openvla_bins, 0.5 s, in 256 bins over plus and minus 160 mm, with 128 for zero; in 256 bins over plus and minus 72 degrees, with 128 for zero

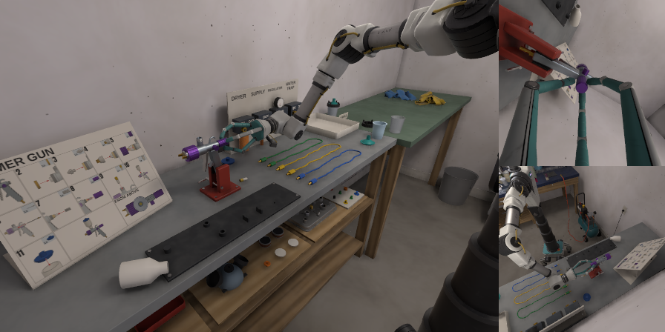R -82 -86 917, -73 32 -60, 0 -88 -48, 26, tips 0 -22 200, 16 9 199, -15 9 200. Base. Camera 530, -2 -89 -46

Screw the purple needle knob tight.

128 128 128 65 156 77 5 128 145 122 107 116 119 147 117 118 128 128 128
